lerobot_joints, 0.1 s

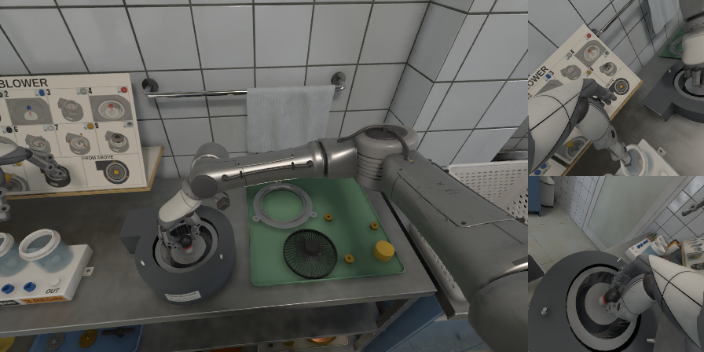R joints 76 21 -81 97 92 -49 -25, 509 165 103, 0 -2 -100, -33 94 -2, 22, tips 15 31 134, 26 70 136, 7 68 135, -11 44 63. L joints 32 107 -40 129 82 -38 26, 532 440 278, 1 0 -100, -94 34 -1, 104, tips 9 10 133, 25 -112 135, 6 -113 135, -11 -113 131. Torso joints 749. Base. Camera 137 -5 662, 72 -7 -69, -9 -100 0
{"right_j1.pos": 76.2, "right_j2.pos": 21.1, "right_j3.pos": -80.8, "right_j4.pos": 96.6, "right_j5.pos": 91.7, "right_j6.pos": -48.9, "right_j7.pos": -25.3, "right_grip.pos": 21, "right_thumb_x.pos": 15.3, "right_thumb_y.pos": 30.7, "right_thumb_z.pos": 134.0, "right_index_x.pos": 26.4, "right_index_y.pos": 69.6, "right_index_z.pos": 135.7, "right_middle_x.pos": 6.7, "right_middle_y.pos": 68.2, "right_middle_z.pos": 135.2, "right_ring_x.pos": -10.6, "right_ring_y.pos": 44.4, "right_ring_z.pos": 62.8, "left_j1.pos": 32.3, "left_j2.pos": 106.6, "left_j3.pos": -40.3, "left_j4.pos": 128.6, "left_j5.pos": 82.0, "left_j6.pos": -38.3, "left_j7.pos": 26.1, "left_grip.pos": 100, "left_thumb_x.pos": 8.8, "left_thumb_y.pos": 10.0, "left_thumb_z.pos": 133.1, "left_index_x.pos": 24.9, "left_index_y.pos": -112.4, "left_index_z.pos": 134.9, "left_middle_x.pos": 6.5, "left_middle_y.pos": -112.6, "left_middle_z.pos": 135.3, "left_ring_x.pos": -11.3, "left_ring_y.pos": -113.2, "left_ring_z.pos": 131.3, "t1.pos": 748.9, "forward.pos": 0.0, "left.pos": 0.0, "turn_left.pos": 0.0}

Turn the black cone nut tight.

{"right_j1.pos": 68.0, "right_j2.pos": 22.8, "right_j3.pos": -78.7, "right_j4.pos": 105.7, "right_j5.pos": 61.6, "right_j6.pos": -50.8, "right_j7.pos": 12.9, "right_grip.pos": 7, "right_thumb_x.pos": 16.4, "right_thumb_y.pos": 46.4, "right_thumb_z.pos": 129.6, "right_index_x.pos": 24.6, "right_index_y.pos": 61.0, "right_index_z.pos": 133.3, "right_middle_x.pos": 6.6, "right_middle_y.pos": 59.7, "right_middle_z.pos": 132.1, "right_ring_x.pos": -10.6, "right_ring_y.pos": 45.2, "right_ring_z.pos": 60.9, "left_j1.pos": 32.4, "left_j2.pos": 106.6, "left_j3.pos": -40.3, "left_j4.pos": 128.6, "left_j5.pos": 81.9, "left_j6.pos": -38.5, "left_j7.pos": 26.2, "left_grip.pos": 100, "left_thumb_x.pos": 8.8, "left_thumb_y.pos": 10.0, "left_thumb_z.pos": 133.1, "left_index_x.pos": 24.9, "left_index_y.pos": -112.4, "left_index_z.pos": 134.9, "left_middle_x.pos": 6.5, "left_middle_y.pos": -112.6, "left_middle_z.pos": 135.3, "left_ring_x.pos": -11.3, "left_ring_y.pos": -113.2, "left_ring_z.pos": 131.3, "t1.pos": 748.8, "forward.pos": 0.0, "left.pos": 0.0, "turn_left.pos": 0.0}
